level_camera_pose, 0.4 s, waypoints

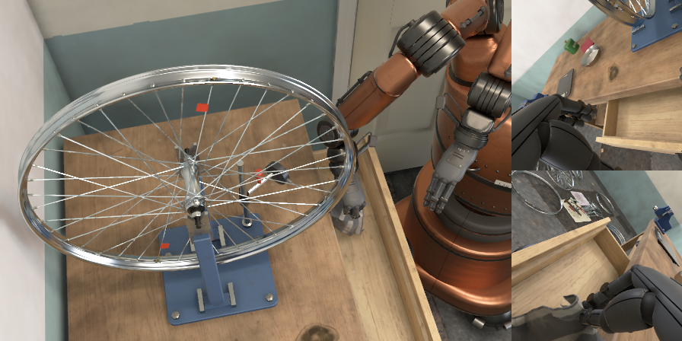R 165 1357 779, 0 100 1, 27 1 -96, 0, tips 12 32 106, 18 42 105, 7 44 106, -9 36 47. L 319 1155 713, 0 100 0, 57 0 82, 81, tips 13 10 103, 18 -89 104, 3 -89 105, -11 -90 102. Camera 2245, -4 83 55, 100 5 0
R541839445500600501527501404000t500500500i500500500m500500500r500500500 L580789428500600500557500582081t500500500i500500500m500500500r500500500

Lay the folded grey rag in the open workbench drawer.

R546864415500600501527501404000t503523491i499491496m498491495
